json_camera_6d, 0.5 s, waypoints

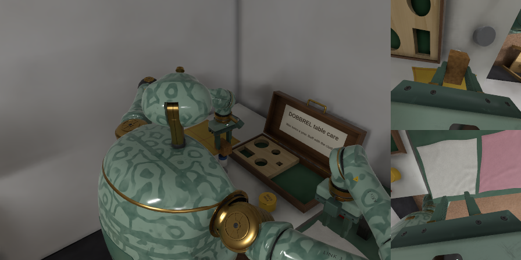R 358 248 861, 8 83 55, 63 39 -67, 40. L 114 58 1375, 5 83 55, -86 32 -40, 41. Base. Camera 923, -7 -83 -56
{"right": {"position": [0.358, 0.248, 0.861], "rotation": [0.774, -0.399, 0.491, 0.628, 0.388, -0.675], "gripper": 0.040}, "left": {"position": [0.114, 0.058, 1.375], "rotation": [0.510, 0.453, -0.731, -0.859, 0.318, -0.402], "gripper": 0.041}, "base": [0.000, 0.000, 0.000]}

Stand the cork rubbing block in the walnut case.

{"right": {"position": [0.358, 0.248, 0.860], "rotation": [0.774, -0.399, 0.491, 0.628, 0.389, -0.674], "gripper": 0.040}, "left": {"position": [0.210, 0.046, 1.406], "rotation": [0.555, 0.434, -0.709, -0.830, 0.351, -0.434], "gripper": 0.031}, "base": [0.000, 0.000, 0.000]}
